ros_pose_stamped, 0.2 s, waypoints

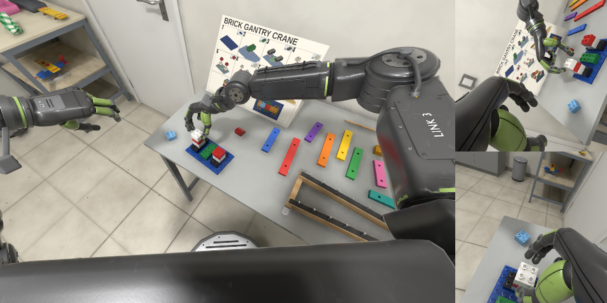R 475 81 893, -27 25 -93, 68 73 0, 42, tips 15 18 125, 24 75 125, 7 75 125, -10 39 64, -21 39 58. L 428 307 1007, 46 -9 -88, -38 88 -29, 44, tips 15 -17 124, 24 -76 125, 6 -77 125, -10 -40 66, -21 -39 59. Base. Head -3 57. Camera 92 -1 1358, 54 -3 -84, -5 -100 0
right_pose: {position: {x: 0.4749, y: 0.0809, z: 0.8935}, orientation: {x: -0.359, y: -0.914, z: -0.067, w: 0.175}}
right_gripper: {position: 0.0418}
right_thumb: {thumb_x: 0.0147, thumb_y: 0.0183, thumb_z: 0.1247}
right_index: {index_x: 0.0237, index_y: 0.0753, index_z: 0.1254}
right_middle: {middle_x: 0.0067, middle_y: 0.0750, middle_z: 0.1253}
right_ring: {ring_x: -0.0098, ring_y: 0.0393, ring_z: 0.0638}
right_little: {little_x: -0.0212, little_y: 0.0394, little_z: 0.0584}
left_pose: {position: {x: 0.4282, y: 0.3066, z: 1.0067}, orientation: {x: -0.226, y: 0.944, z: -0.102, w: 0.217}}
left_gripper: {position: 0.0442}
left_thumb: {thumb_x: 0.0150, thumb_y: -0.0174, thumb_z: 0.1242}
left_index: {index_x: 0.0241, index_y: -0.0764, index_z: 0.1255}
left_middle: {middle_x: 0.0061, middle_y: -0.0767, middle_z: 0.1250}
left_ring: {ring_x: -0.0097, ring_y: -0.0402, ring_z: 0.0659}
left_little: {little_x: -0.0212, little_y: -0.0387, little_z: 0.0595}
base: {forward: 0.0000, left: 0.0000, turn_left: 0.000}
head: {pan: -0.051, tilt: 0.999}

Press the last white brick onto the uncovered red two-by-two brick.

right_pose: {position: {x: 0.4722, y: 0.0571, z: 0.9122}, orientation: {x: -0.380, y: -0.908, z: -0.064, w: 0.163}}
right_gripper: {position: 0.0430}
right_thumb: {thumb_x: 0.0155, thumb_y: 0.0181, thumb_z: 0.1247}
right_index: {index_x: 0.0237, index_y: 0.0762, index_z: 0.1254}
right_middle: {middle_x: 0.0067, middle_y: 0.0759, middle_z: 0.1253}
right_ring: {ring_x: -0.0098, ring_y: 0.0393, ring_z: 0.0658}
right_little: {little_x: -0.0208, little_y: 0.0395, little_z: 0.0596}
left_pose: {position: {x: 0.4280, y: 0.3065, z: 1.0068}, orientation: {x: -0.226, y: 0.944, z: -0.102, w: 0.217}}
left_gripper: {position: 0.0443}
left_thumb: {thumb_x: 0.0154, thumb_y: -0.0181, thumb_z: 0.1243}
left_index: {index_x: 0.0241, index_y: -0.0758, index_z: 0.1253}
left_ring: {ring_x: -0.0098, ring_y: -0.0403, ring_z: 0.0656}
left_little: {little_x: -0.0209, little_y: -0.0388, little_z: 0.0591}
head: {pan: -0.049, tilt: 0.999}
